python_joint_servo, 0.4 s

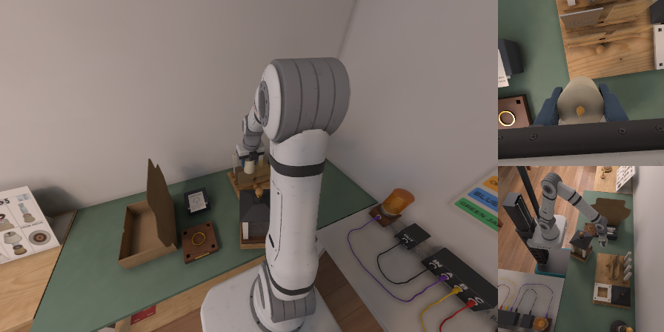R joints 14 12 116 3 39 -12, 532 -107 295, 22 -2 -97, -8 -100 0, 48. Torso joints 481. Base. Camera 1 117 799, 68 -29 -67, -39 -92 0
arm.servo_j([0.240, 0.213, 2.033, 0.058, 0.674, -0.206])
arm.gripper.move(0.048)
torso.move(0.481)
base.move(0.000, 0.000, 0.000)

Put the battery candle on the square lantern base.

arm.servo_j([0.019, 0.099, 2.134, -0.013, 0.732, 0.045])
arm.gripper.move(0.038)
